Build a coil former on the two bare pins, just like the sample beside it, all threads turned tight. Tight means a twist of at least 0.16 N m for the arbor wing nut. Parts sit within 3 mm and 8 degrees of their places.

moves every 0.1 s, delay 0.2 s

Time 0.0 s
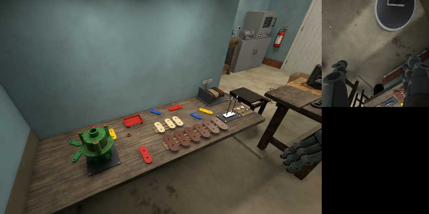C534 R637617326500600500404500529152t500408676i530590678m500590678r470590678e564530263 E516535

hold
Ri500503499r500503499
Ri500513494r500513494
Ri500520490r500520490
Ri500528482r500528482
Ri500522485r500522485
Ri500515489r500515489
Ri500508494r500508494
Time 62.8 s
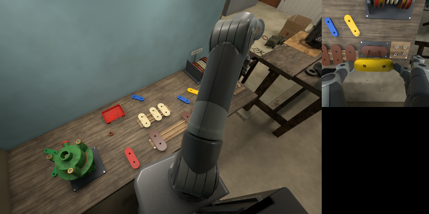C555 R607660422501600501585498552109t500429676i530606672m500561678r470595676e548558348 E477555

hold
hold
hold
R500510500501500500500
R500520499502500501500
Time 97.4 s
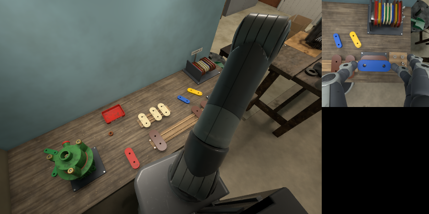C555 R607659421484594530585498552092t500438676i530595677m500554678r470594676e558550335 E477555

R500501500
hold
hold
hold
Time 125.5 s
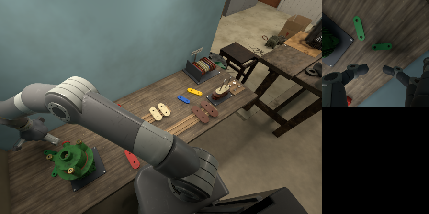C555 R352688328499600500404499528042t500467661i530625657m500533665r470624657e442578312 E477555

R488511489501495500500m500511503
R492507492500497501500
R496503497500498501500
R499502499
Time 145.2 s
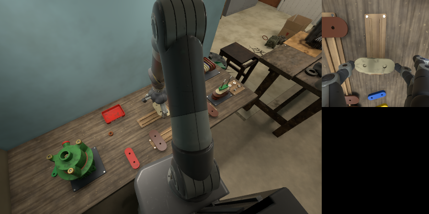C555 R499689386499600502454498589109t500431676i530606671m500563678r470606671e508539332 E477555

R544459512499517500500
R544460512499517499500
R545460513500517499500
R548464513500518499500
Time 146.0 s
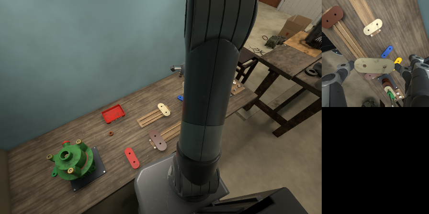C555 R540655396499600501507499600109t500431676i530599675m500563678r470601674e522529316 E477555

R559496515500522500500
R560499516500522500500
R559501516500522499500
R558501515501522499500
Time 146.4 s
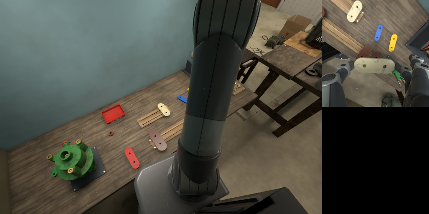C555 R566651403500600501540500591109t500431676i530599675m500563678r470600674e528533323 E477555

R558502515501522499500
R554504514501520499500
R548507513501518500500
R539508510501515500500
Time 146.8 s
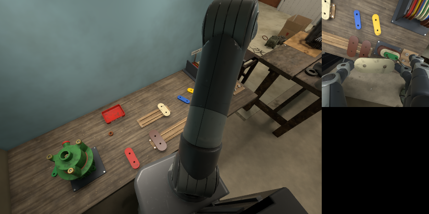C555 R593652409501600500569499572109t500431676i530599675m500563678r470600674e537542335 E477555

R531508508500511499500
R521506506500507499500
R513505503501505499500
R506502501
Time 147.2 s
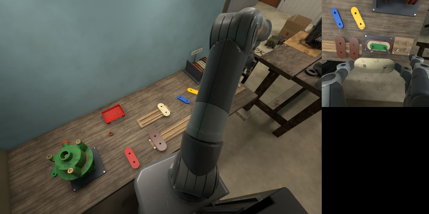C555 R609656413501600500583500556109t500431676i530599675m500563678r470600674e546552343 E477555

hold
hold
hold
R500500500
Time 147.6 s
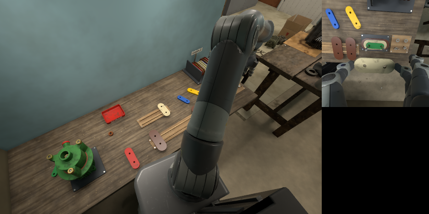C555 R612657414501600501584499554109t500431676i530599675m500563678r470600674e548554345 E477555

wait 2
R495502506
R491504513
R489505518500499500500
R489506517
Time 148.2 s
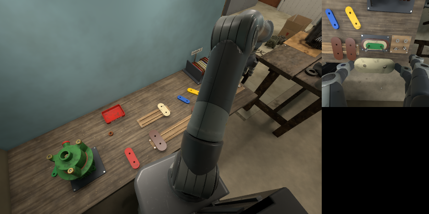C555 R611657415501600501584498554109t500431676i530599675m500563678r470600674e548554345 E477555

R493508510
R497508504
R500507501
R500506500
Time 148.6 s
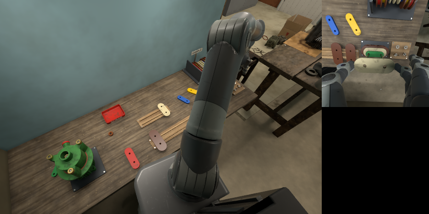C555 R607660421501600500584499555109t500431676i530599675m500563678r470600674e547558349 E477555

hold
R500501499
hold
hold
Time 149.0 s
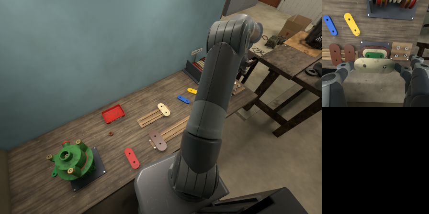C555 R606663422501600501584499555109t500431676i530599675m500563678r470600674e547559349 E477555

hold
R500509500
R500520500
R500528500
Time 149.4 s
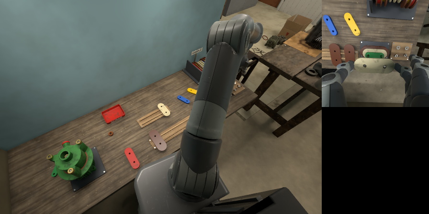C555 R607663422501600501584498555109t500431676i530599675m500563678r470600674e547559349 E477555

R500531500
R500531500
R500528500
R500521500
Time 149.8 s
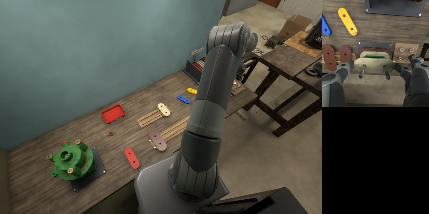C555 R606676422501600501584499555109t500431676i530599675m500563678r470600674e548564352 E477555

R500514500
R499506500
hold
hold
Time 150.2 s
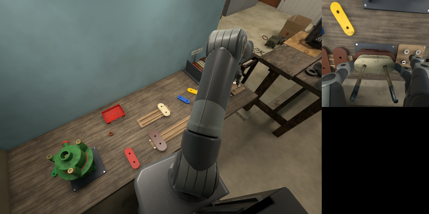C555 R607684422501600501584499555109t500431676i530599675m500563678r470600674e550568355 E477555

hold
R500500499t500508500m500488500
Rt500503500m500496500
R500497500t500499500m500501500
R500493500t500498500m500502500
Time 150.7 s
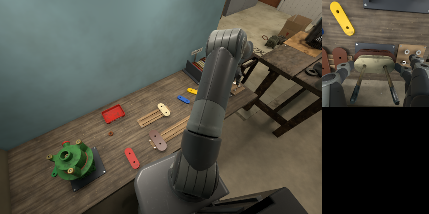C555 R606684422501600501584498555109t500431676i530599675m500563678r470600674e549568355 E477555

R500488500t500496501m500503500
R500485500
R500489500i500502499m500503500r500502499
Rt500497500i500513492m500508500r500512492
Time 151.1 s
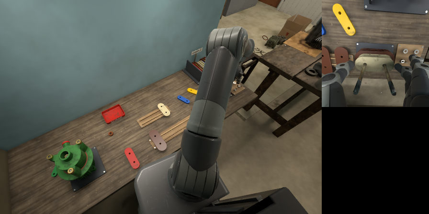C555 R606681422501600501584498555115t500428676i530599675m500566678r470600674e549567354 E477555

Ri500514491m500507500r500518488
Rt500499499i500514491r500518487
R500497500t500496499i500517487m500495500r500515488
R500485500t500504499m500488500
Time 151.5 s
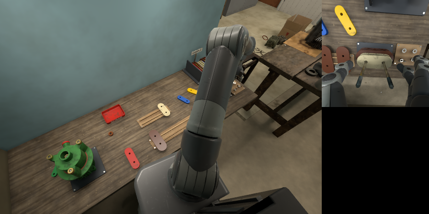C555 R606679422501600501584498555124t500425677i530610668m500573678r470613666e549566353 E477555

R500471500t500505500m500488500
R499455499t500509500i500503497m500489500
R494447497499499501500t500509500m500495500
R476455488499497501500t500509500m500496500
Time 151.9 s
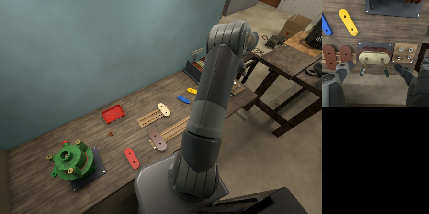C555 R606670421501600501584498555112t500427676i530624658m500562678r470624657e548563352 E477555

R457470479499495501500t500508500
R446481473499494501500t500499500m500495500
R444486471499494500500t500507500i500496504m500482499r500496504
R444489471499494500500t500503500i500501500m500501500r500501500
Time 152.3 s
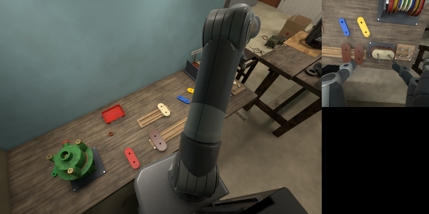C555 R596654417500600501581499558099t500435676i530624657m500558678r470624657e540549342 E477555

R442489471499494500500t500503500m500503500
R442489471499494500500t500502500m500509501r500501499
R442490470499493501500m500504500
R442491470499493501500m500502500r500502498
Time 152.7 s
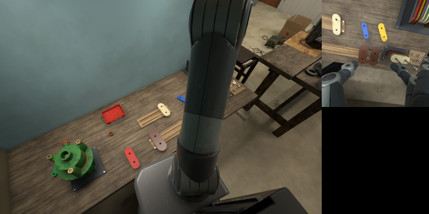C555 R568647403501600501575498566093t500438676i530624658m500555678r470624658e528535327 E477555

R442493471499494500500
R442495471498494500500
R442497471498493501500
R443498471499493501500
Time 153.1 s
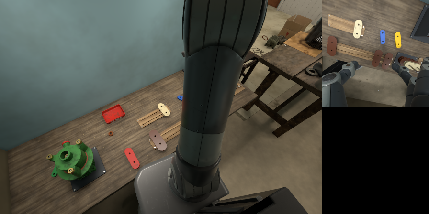C555 R543643390501600501568498573094t500440676i530624658m500557678r470623659e521526309 E477555

R443499470499494500500
R443500471499494500500
R442501471500494501500
R443500471500494501500
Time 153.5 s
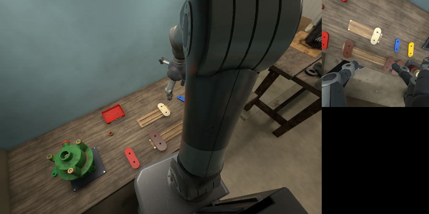C555 R517643378501600501561499579094t500440676i530624658m500557678r470623659e519522295 E477555

R444500471499494501500
R443500471499494501500
R443500472499493500500
R443500471500493500500
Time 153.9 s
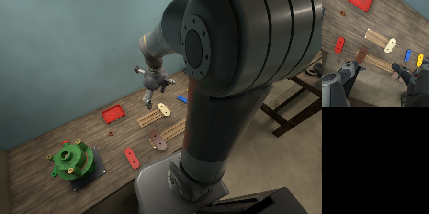C555 R491643365501600501553499585094t500440676i530624658m500557678r470623659e519520287 E477555

R443500471500494501500
R444500472499494501500
R444500472499494501500
R443501471500494501500
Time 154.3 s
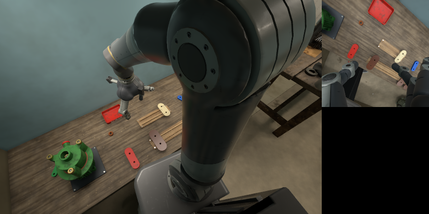C555 R466643352502600501544498590094t500440676i530624658m500557678r470623659e516520285 E477555

R443500471500494501500
R443500471499493501500
R443500472499493501500
R443500472500494501500
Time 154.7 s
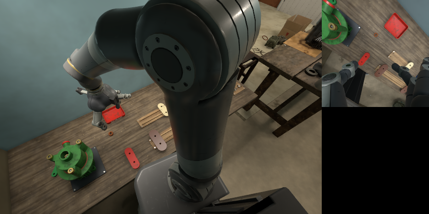C555 R440643340502600501536498593094t500440676i530624658m500557678r470623659e508522288 E477555

R444500471500494501500
R444500471500494501500
R443500472500494501500
R443500472500494501500
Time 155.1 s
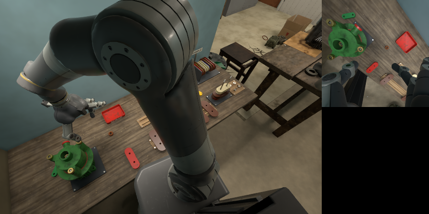C555 R418643329502600501527498596094t500440676i530624658m500557678r470623659e495525292 E477555

R443500471500494501500
R444500471500494501500
R444502472500493501500
R445507472500493501500
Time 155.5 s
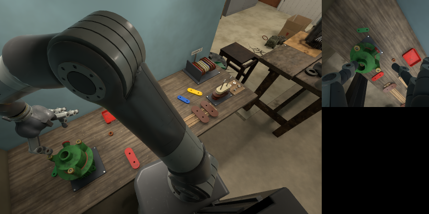C555 R389643314501600502517498599094t500440676i530624658m500557678r470623659e479533295 E477555

R448516473500494501500
R459533479500496501500
R472549486500497501500
R486559494
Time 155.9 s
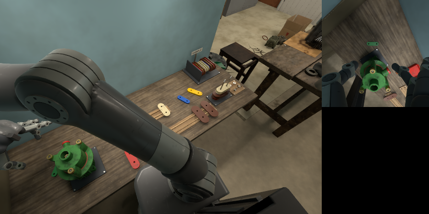C555 R365648302502600502508498600094t500440676i530624658m500557678r470623659e460546294 E477555

R496562499
R501559501
R502554502500500502500
R502546502
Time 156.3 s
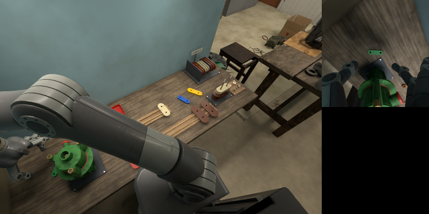C555 R359674299502600502505498600094t500440676i530624658m500557678r470623659e447560294 E477555

R501536501
R501525501
R501516501
R501508501
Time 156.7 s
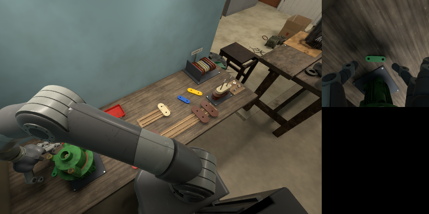C555 R359693300501600502505498600094t500440676i530624658m500557678r470623659e441568295 E477555

hold
hold
hold
hold
R503507501
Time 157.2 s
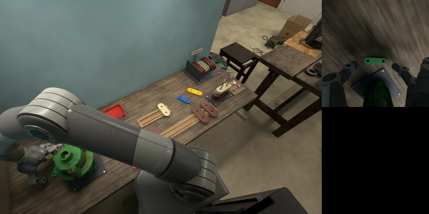C555 R359696300500600502506498600094t500440676i530624658m500557678r470623659e440571296 E477555

R505515502499500500500
R504519502
R502518501
R502515500
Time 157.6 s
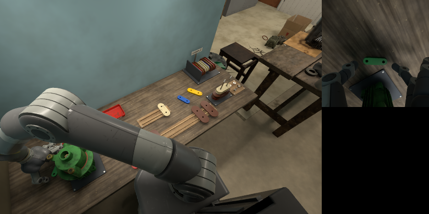C555 R360700301500600501506499600094t500440676i530624658m500557678r470623659e440572296 E477555

R501511500
hold
R500501500
hold
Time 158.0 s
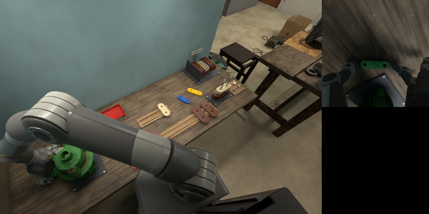C555 R361706301500600501506499600094t500440676i530624658m500557678r470623659e438575297 E477555

hold
Rt500505500m500495500r500502498
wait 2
Rm500495500
Rm500495500
Rt500498500m500495500
Rm500495500
Rm500495499
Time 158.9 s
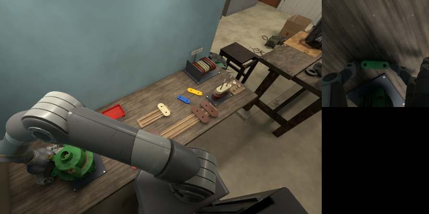C555 R361706301500600501506499600086t500443676i530624658m500553678r470622659e438575297 E477555

Rm500495498
Rm500495496
Rm500494493
Rt500501500m500499500
Rt500505500i500499501m500496502r500501499
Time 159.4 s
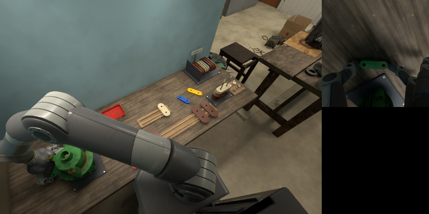C555 R361706301500600501506499600080t500442676i530624658m500546676r470622659e438575297 E477555

Rt500509500i500495504m500493503r500497502
Rt500510500i500491507m500488500r500493506
Ri500491507r500492506
R500495501i500492506m500488497r500494505
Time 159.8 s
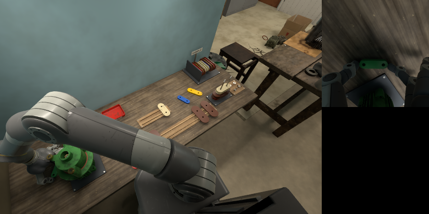C555 R361706301500600501506499600077t500443676i530623659m500544676r470621661e438575297 E477555

R500485501i500492505r500495504
R501473508500501500500t500509499i500492505r500494504
R503463520i500492505m500491495r500496503
R505457532500502500500i500492505r500498501
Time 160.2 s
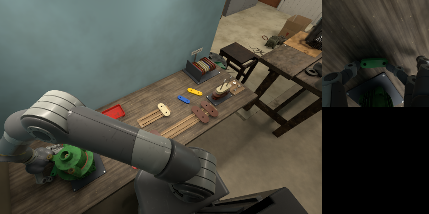C555 R361703301500600501506499600070t500446676i530612667m500539675r470612668e439573297 E477555

R507455541500503500500t500507500i500492505m500489494
R508456544i500492504
R507457546500502499500
R508457546500503499500
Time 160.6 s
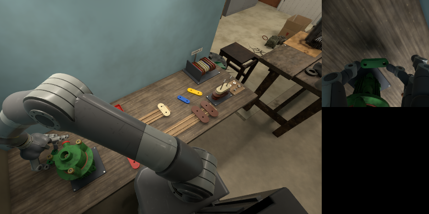C555 R363685314500600501509499600070t500447676i530603673m500540673r470605672e446563301 E477555

R508457546500503500500i500497501m500489497
R514459546500503500500
R522463546500504499500
R532471543500505499500e524484515
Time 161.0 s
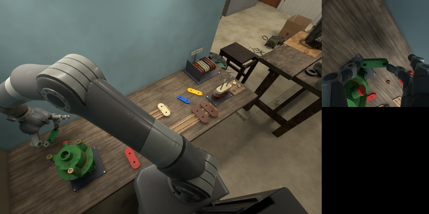C555 R367666334500600501512499599070t500447676i530597675m500540672r470603673e454557308 E477555

R543481539500506500500
R551489534500506500500
R555495529500506499500
R557499527500506499500
